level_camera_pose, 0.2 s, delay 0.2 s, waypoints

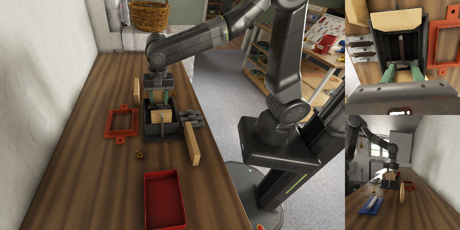R -42 432 562, 0 100 0, -99 0 -15, 44. Base. Camera 502, 2 67 75, 100 -3 0
R490608391500600500401500485044 B500500500

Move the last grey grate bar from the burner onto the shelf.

R489610391500600500401500485044
